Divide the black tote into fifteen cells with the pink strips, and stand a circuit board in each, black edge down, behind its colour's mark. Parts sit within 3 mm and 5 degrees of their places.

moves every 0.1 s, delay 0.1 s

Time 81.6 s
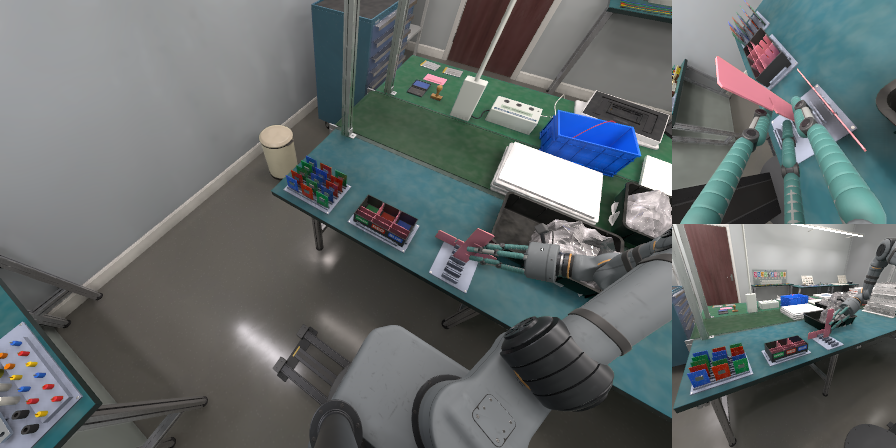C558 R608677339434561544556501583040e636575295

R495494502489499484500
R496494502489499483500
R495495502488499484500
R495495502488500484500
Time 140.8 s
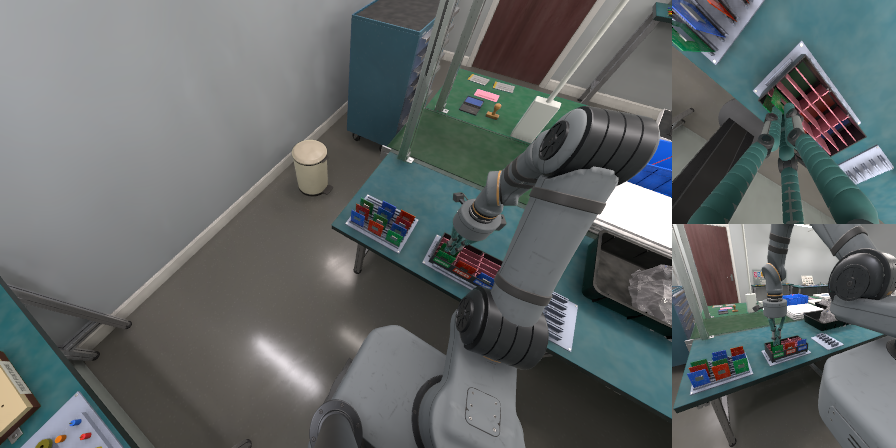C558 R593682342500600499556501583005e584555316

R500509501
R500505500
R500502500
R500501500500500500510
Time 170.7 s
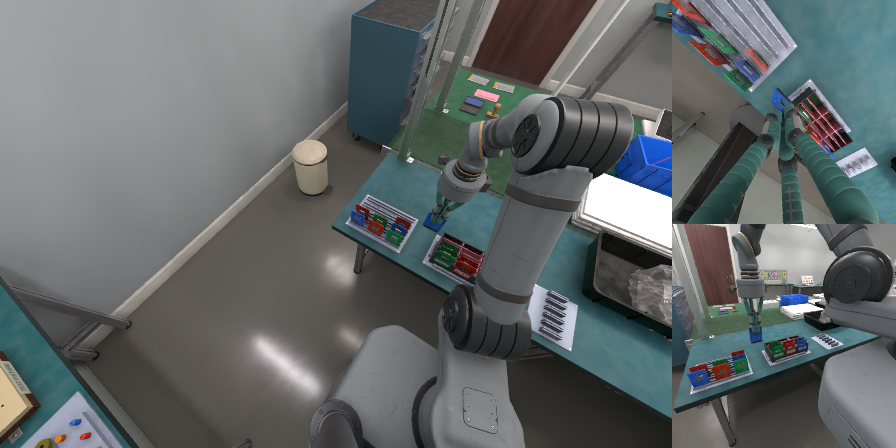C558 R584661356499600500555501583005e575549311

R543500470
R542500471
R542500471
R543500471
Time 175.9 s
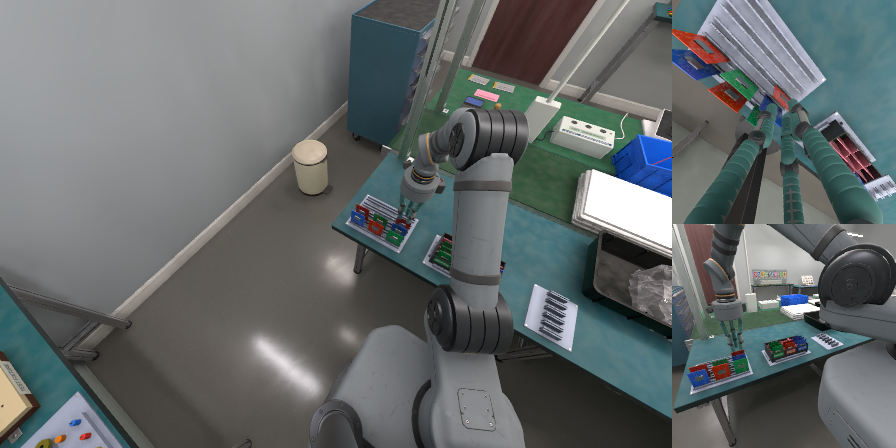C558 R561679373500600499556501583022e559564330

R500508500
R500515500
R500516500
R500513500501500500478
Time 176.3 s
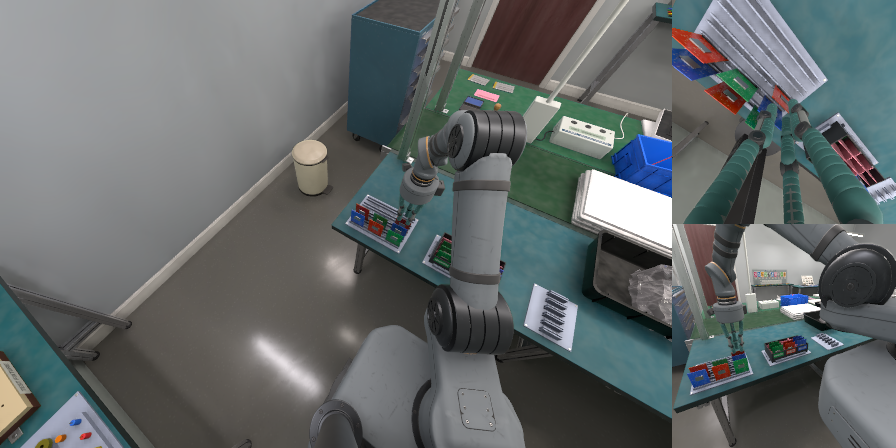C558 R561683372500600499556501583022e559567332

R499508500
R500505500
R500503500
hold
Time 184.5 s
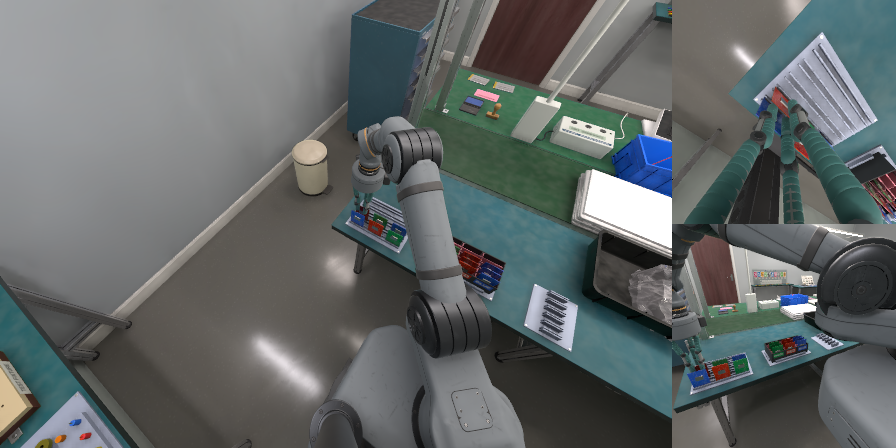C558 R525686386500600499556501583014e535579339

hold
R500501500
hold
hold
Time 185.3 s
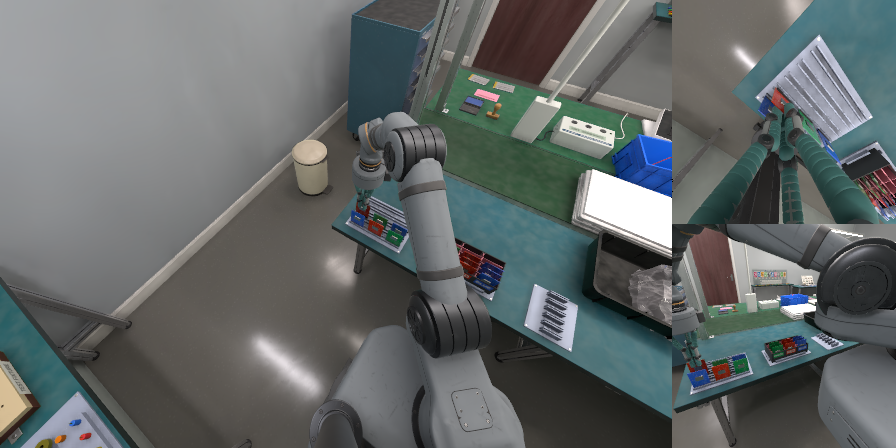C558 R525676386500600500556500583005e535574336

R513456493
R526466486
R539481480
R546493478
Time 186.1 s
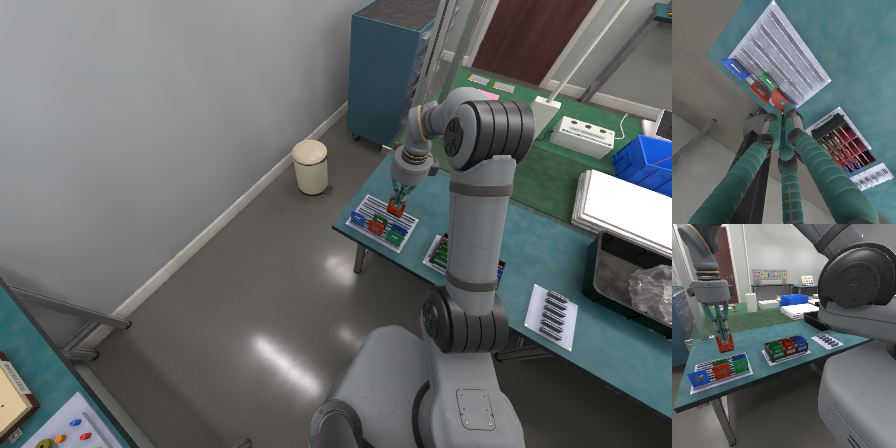C558 R555661371500600500556500583005e556555322

R547500476
R546500476
R547500476
R548500477
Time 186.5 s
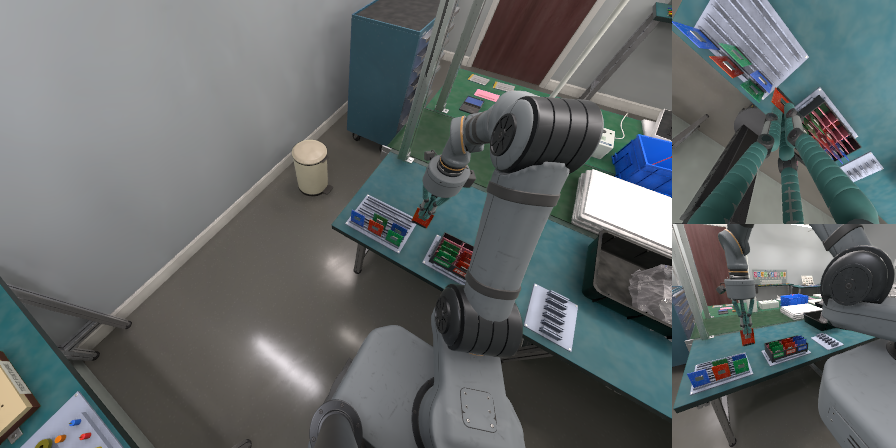C558 R575661361499600500556501583005e568551315

R547501477
R546501476
R547500476
R547500477
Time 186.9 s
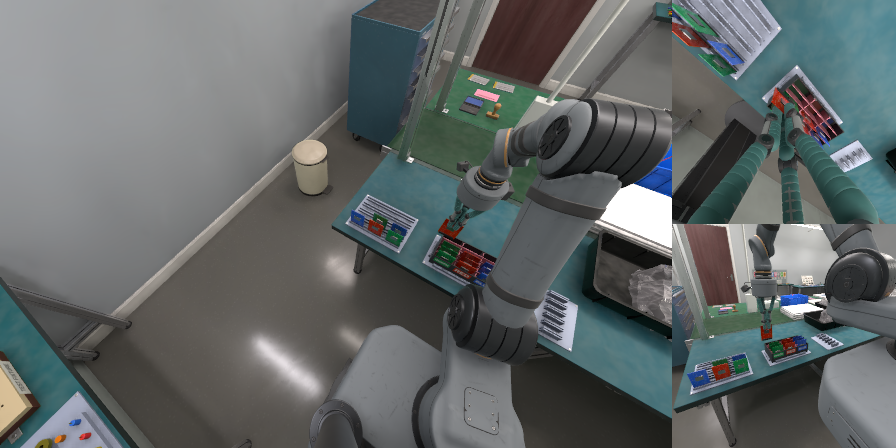C558 R593661352499600500556501583005e577549310

R546506477
R541513479
R528520486
R514522493
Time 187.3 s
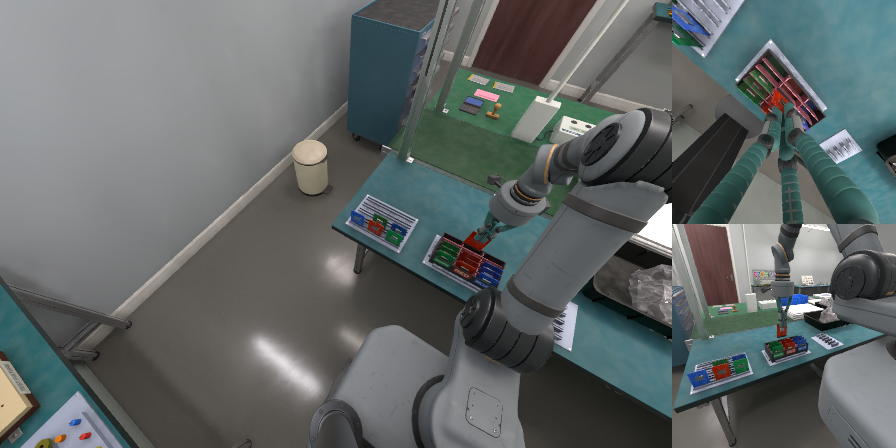C558 R612666343498600499556501583005e592551306

R504514498
hold
R500500500
R500500500
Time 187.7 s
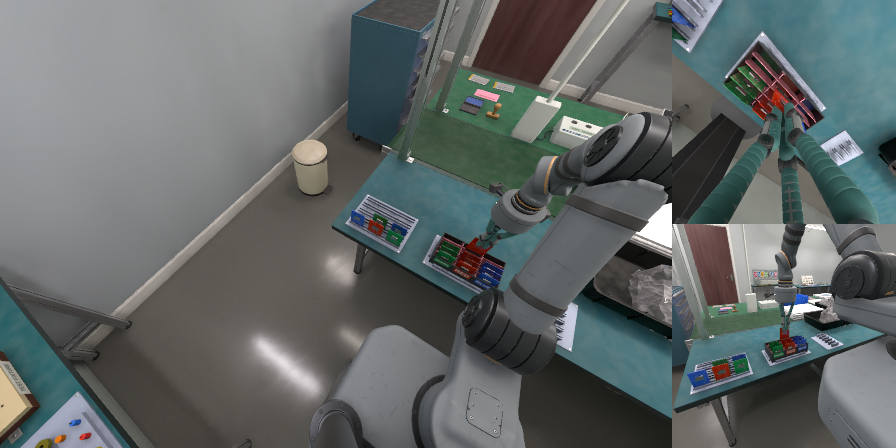C558 R614670342499600499556501583005e594553308

R500502500
R500511500
R499521500
R499527501
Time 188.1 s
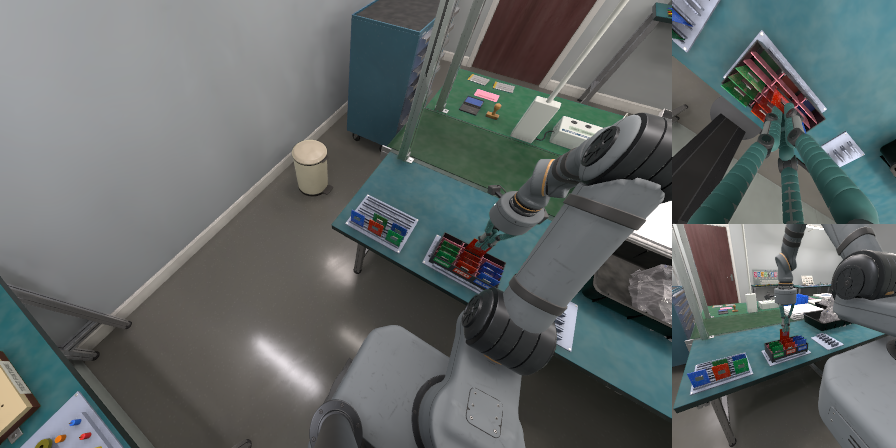C558 R614673342499600499556501583005e594553309

R500527501
R500521500
R500514499
R500508500
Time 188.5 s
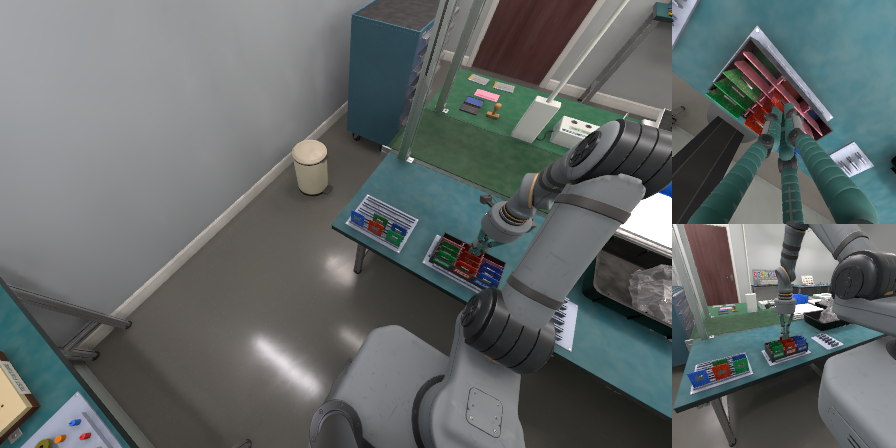C558 R613684342499600499556501583005e598560315

R500505500
hold
R500501500500500500510
R500501500500500500507
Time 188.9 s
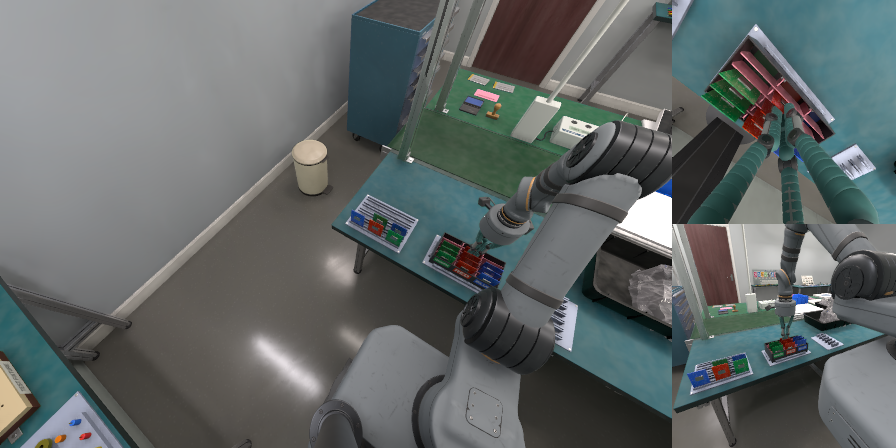C558 R613685342499600500556501583005e598561316

hold
hold
hold
hold
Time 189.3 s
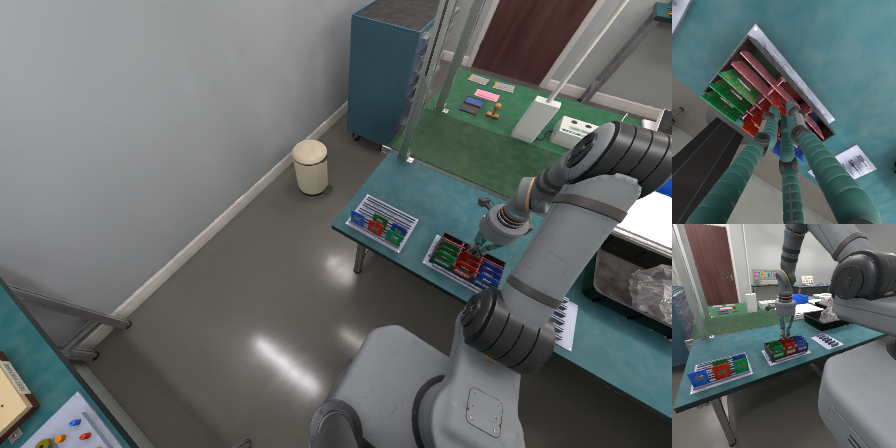C558 R613686342499600500556501583013e598561316

R500487500
R497476502500500500509
R482476508
R466484516
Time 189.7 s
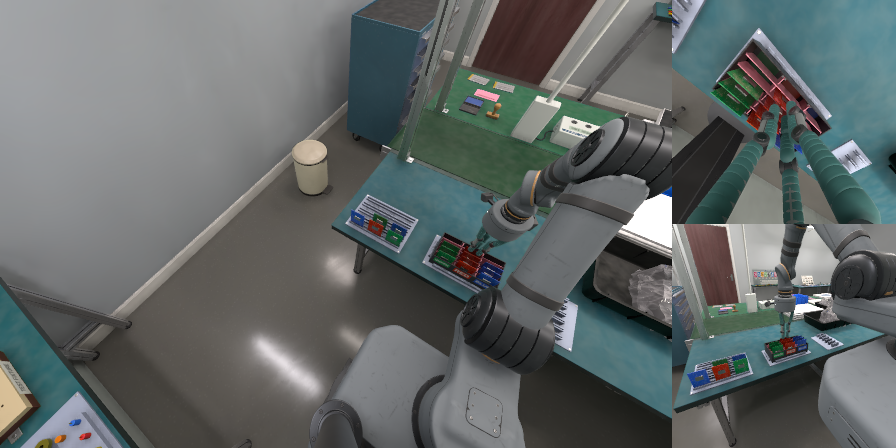C558 R612679343499600500556500583017e596558313

R457493520
R455499521
R455501521
R455501522
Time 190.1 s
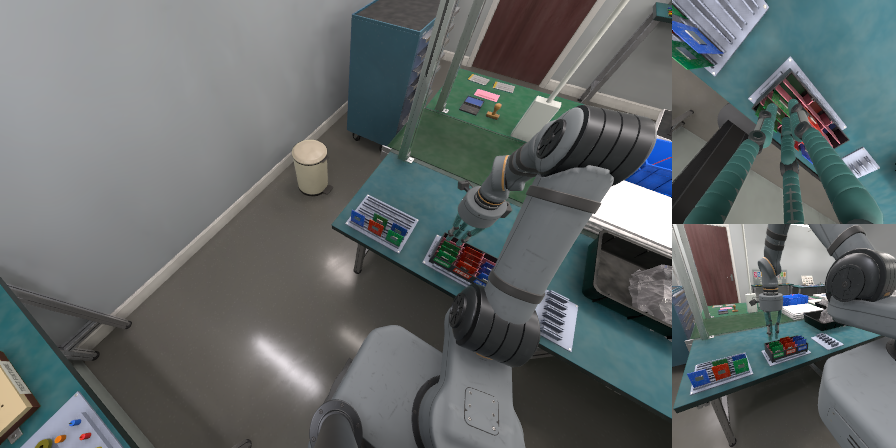C558 R592676352500600499556501583022e580556318

R454501522
R454501521
R454501521
R455501521
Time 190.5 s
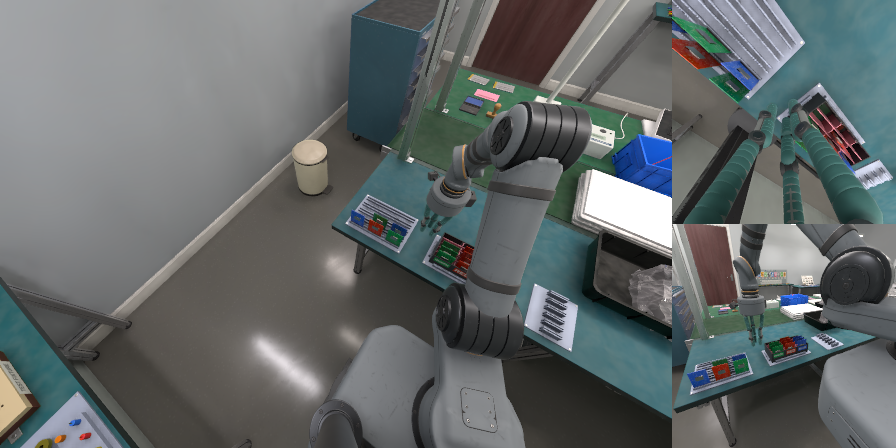C558 R572677361500600499556501583022e566558324

R455501521
R455501522
R455501522
R456502521
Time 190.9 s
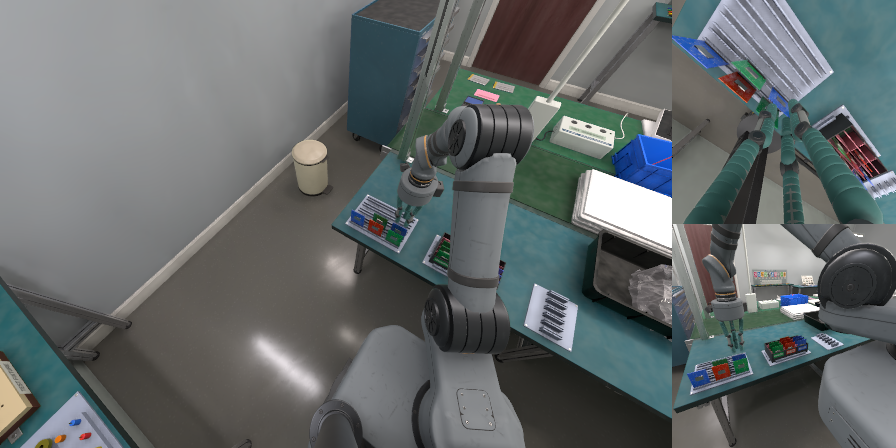C558 R555677369500600499556501583022e557561328

R463504517
R472506513
R485504507
hold
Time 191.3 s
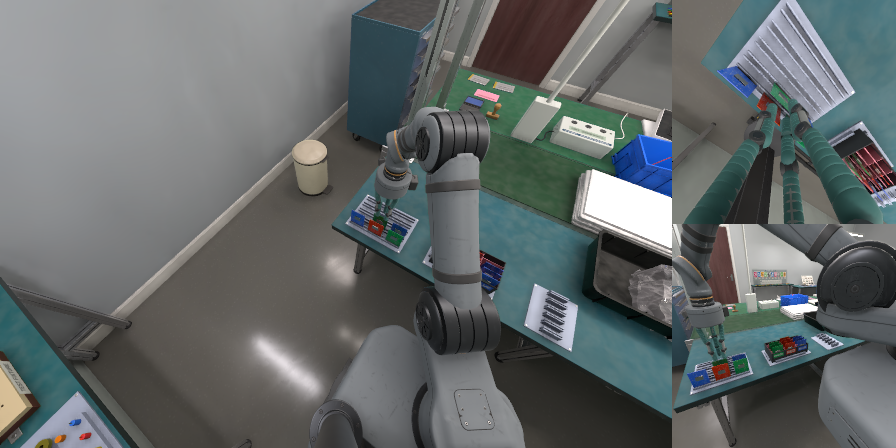C558 R541679376500600499556501583022e546566332

hold
hold
R501508500
R501515500
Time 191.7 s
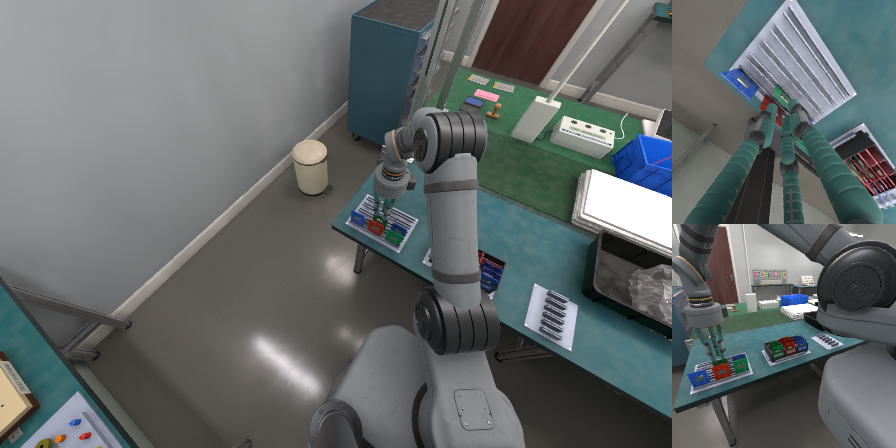C558 R540679376500600499556501583022e545566332

R501516500
R500512500500500500478
R500508500
R500506500
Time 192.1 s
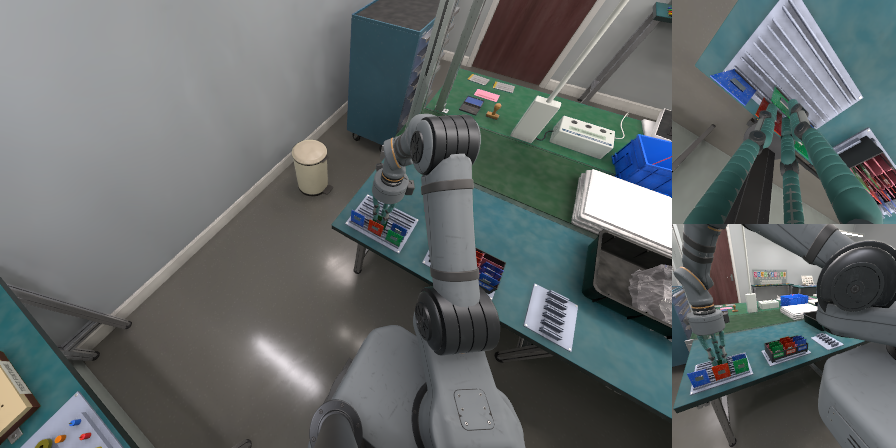C558 R540686376500600499556501583020e545570334

hold
hold
hold
hold
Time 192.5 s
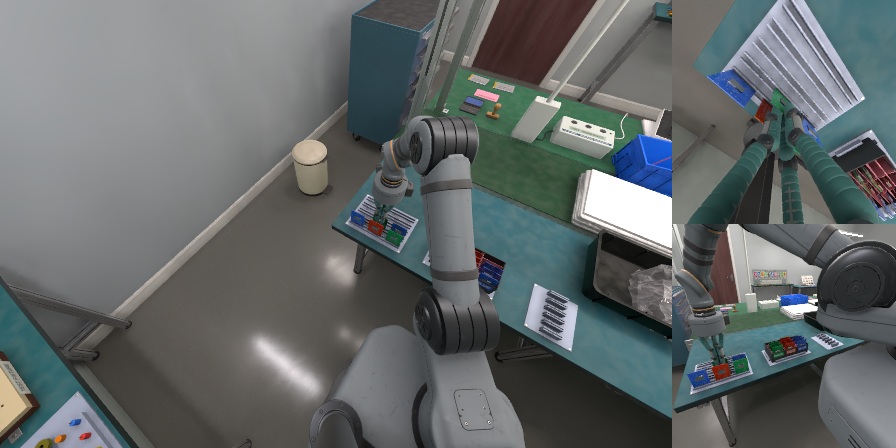C558 R540687376500600499556501583006e545570335

R500487500
R500473500
R500459500
R502453498
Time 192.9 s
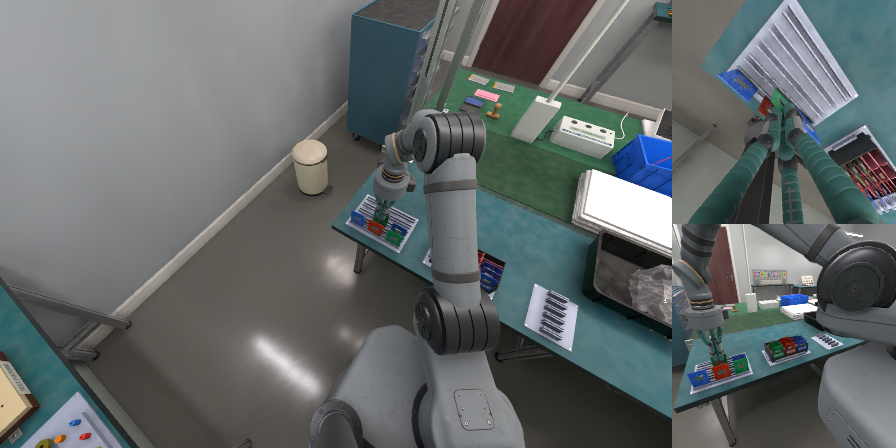C558 R540676376500600500556500583005e545565331

R513457494
R527466489
R539481484
R546493481
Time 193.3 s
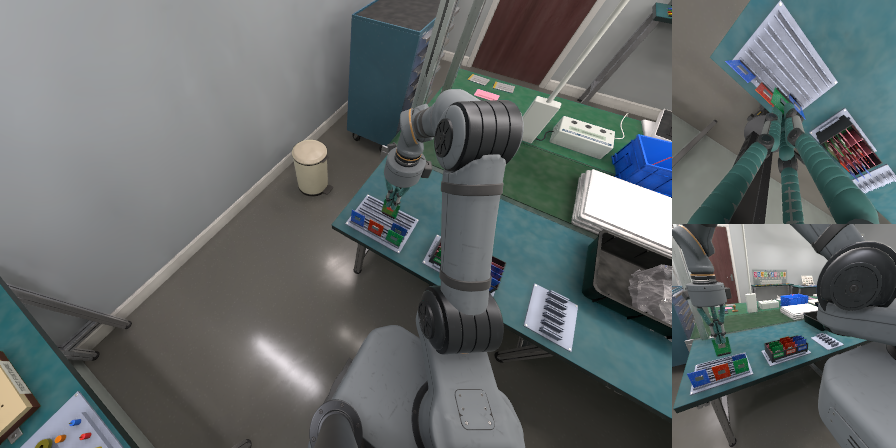C558 R548662373500600500556500583005e549557324

R548500480
R548500480
R548500480
R548500480
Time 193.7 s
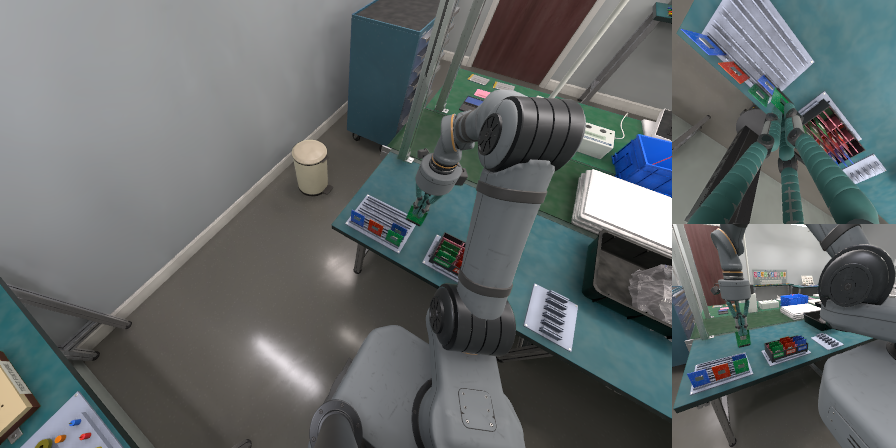C558 R568662364499600500556501583005e562552318

R547500480
R547501480
R546507480
R542513482
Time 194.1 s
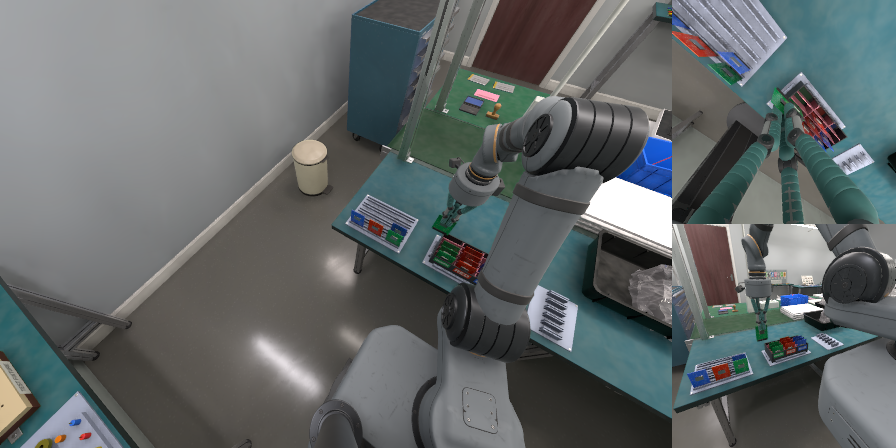C558 R589662356499600500556501583005e574550313

R529519488
R514521495
R504515499
hold
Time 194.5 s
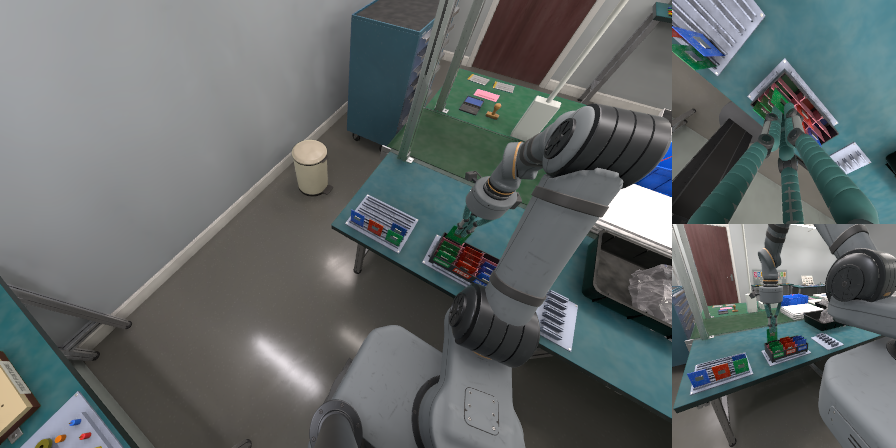C558 R599670351499600499556501583005e584554314

hold
hold
R499511500
R499522499
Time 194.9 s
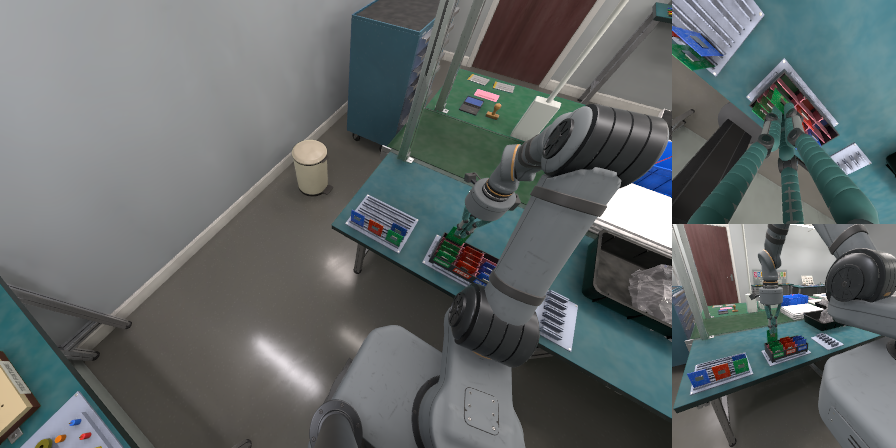C558 R599672352499600499556501583005e584555315

R500528500
R500526500
R500521500
R500514500
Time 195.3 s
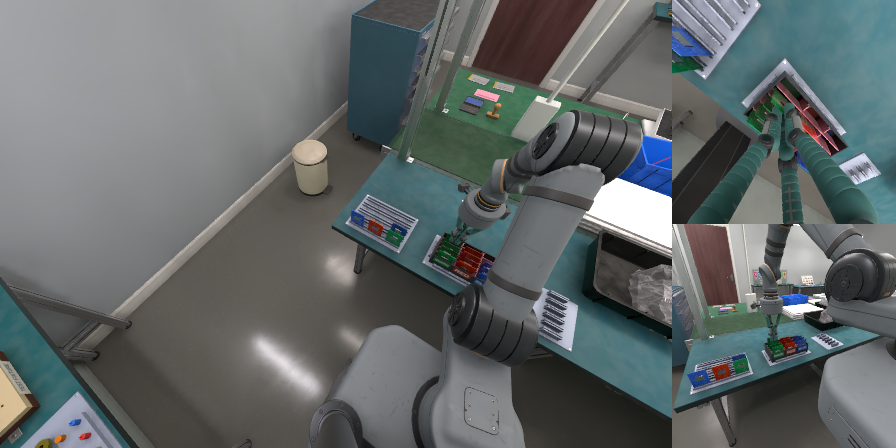C558 R599682351499600499556501583005e586559320

R500508500
R500505500
hold
R500501500500500500510
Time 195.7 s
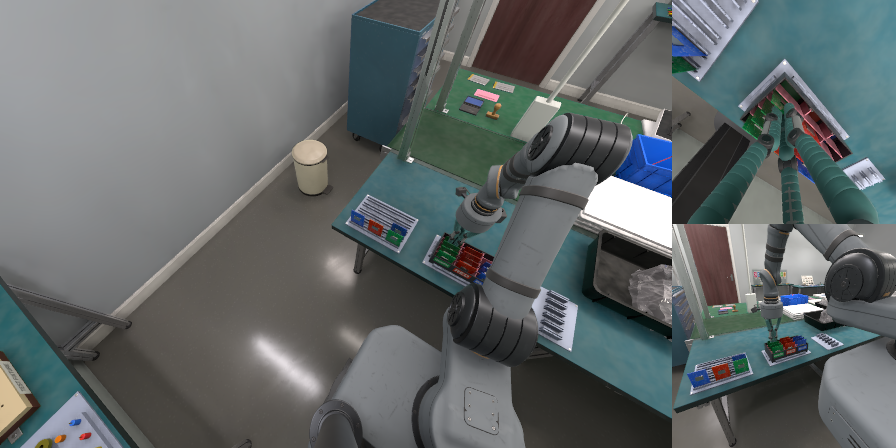C558 R599686351499600499556501583005e587562322

R500500500500500500507
hold
hold
hold
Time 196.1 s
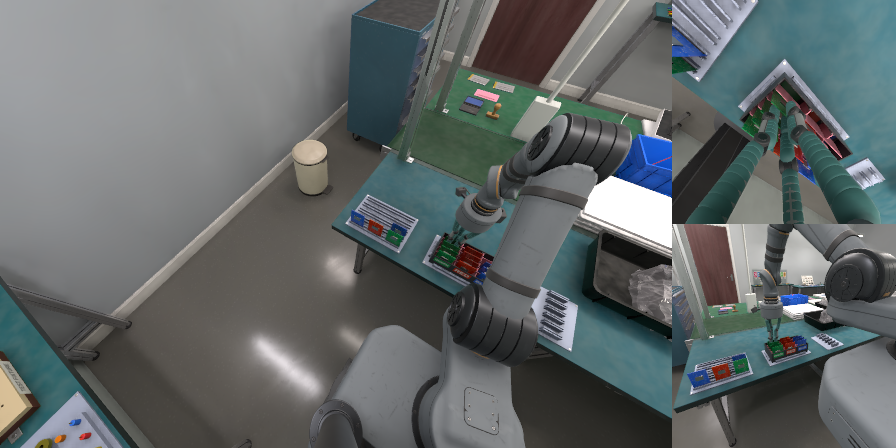C558 R599686351499600499556501583013e587562322

hold
hold
hold
R500489500
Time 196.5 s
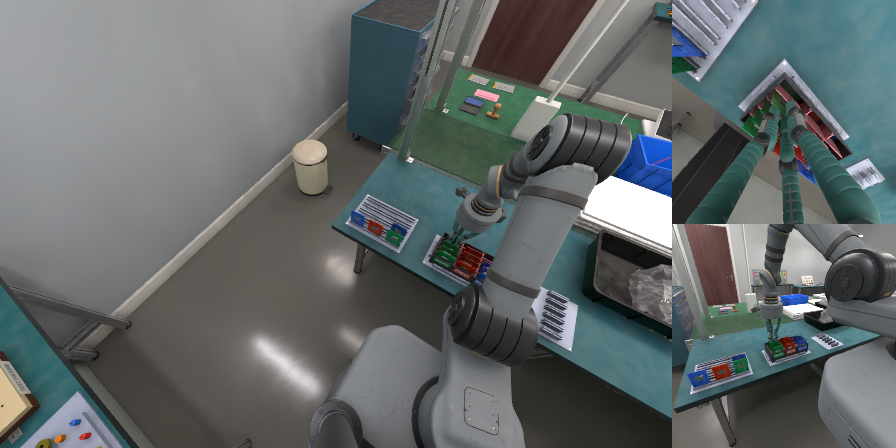C558 R599686351499600499556501583013e587562322

R497478501500500500509
R483477505
R468483510
R458491514
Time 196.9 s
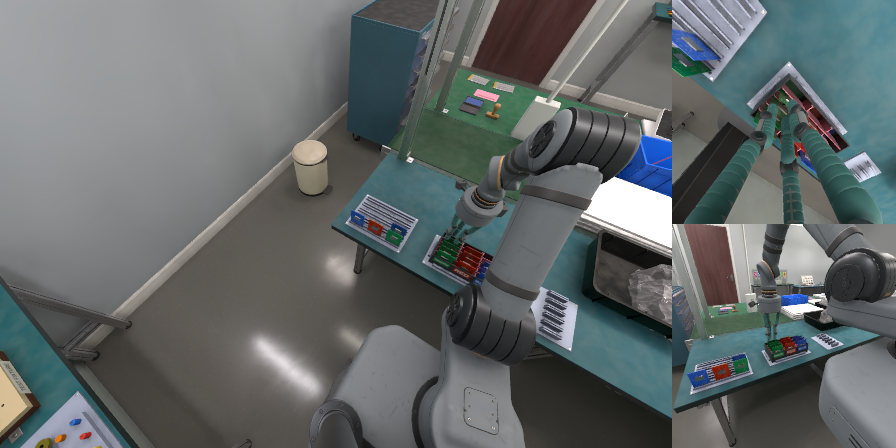C558 R592677354499600500556501583022e580557319

R455498516
R454501515
R454502515
R454502516
